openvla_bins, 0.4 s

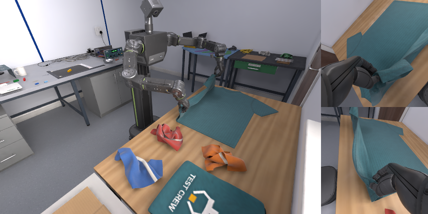R 128 9 992, -33 60 73, 94 17 28, 0, tips 15 39 101, 17 51 106, 2 47 105, -11 43 103, -23 45 92. L 446 -259 1236, -30 62 72, -58 -72 38, 0, tips 16 -38 102, 19 -50 106, 5 -45 104, -11 -40 102, -23 -43 92. Base. Camera 1412, -3 -84 -54

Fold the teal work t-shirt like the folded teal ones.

133 132 126 133 126 131 0 128 128 128 128 128 128 128 128 128 128 128 128 128 128 128 139 137 123 129 128 128 0 128 128 128 128 128 128 128 128 128 128 128 128 128 128 128 128 128 128
